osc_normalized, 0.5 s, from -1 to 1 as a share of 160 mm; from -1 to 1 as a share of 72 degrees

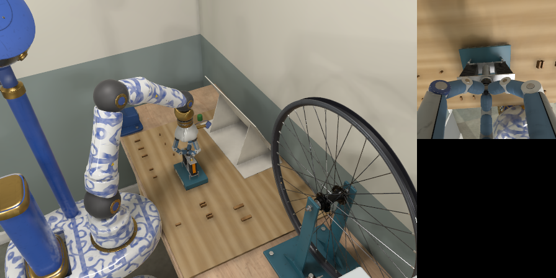R 423 192 147, -1 0 -100, -57 -82 1, 8, tips 0 -13 132, 10 6 132, -11 6 132. Base. Camera 87 -810 1140, 29 69 -66, 90 -43 -4

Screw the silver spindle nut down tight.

[-0.005, 0.001, 0.002, -0.001, 0.000, 0.489, 0.79, 0.000, -0.059, 0.023, 0.061, 0.036, 0.034, -0.057, 0.034, 0.033, 0.000, 0.000, 0.000]
